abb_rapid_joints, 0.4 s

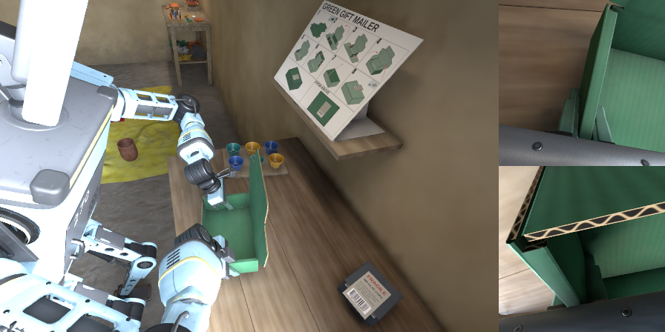R joints 111 31 -120 118 -142 70 -73, 481 -129 812, 51 -1 -86, 1 100 -1, 9. L joints 88 36 -93 117 -147 81 -93, 480 122 806, 49 -1 -87, -1 -100 0, 9. Torso joints 431. Base. Camera 444 -441 1553, 12 71 -69, 99 -11 6
T_ROB_R: MoveAbsJ [111.3,30.6,-120.3,118.4,-141.8,69.7,-73.4], vmax, fine, tool0;
T_ROB_R: g_MoveTo 8.9;
T_ROB_L: MoveAbsJ [87.8,35.7,-93.1,117.1,-147.0,81.0,-93.0], vmax, fine, tool0;
T_ROB_L: g_MoveTo 8.9;
Set_torso [431.0];
Set_base [0.0,0.0,0.0];

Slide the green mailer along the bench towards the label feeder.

T_ROB_R: MoveAbsJ [111.4,31.0,-120.5,118.9,-142.5,69.2,-73.6], vmax, fine, tool0;
T_ROB_R: g_MoveTo 0.0;
T_ROB_L: MoveAbsJ [87.6,35.6,-93.3,116.9,-148.0,81.3,-92.6], vmax, fine, tool0;
T_ROB_L: g_MoveTo 0.0;
Set_base [-3.2,-0.8,0.1];
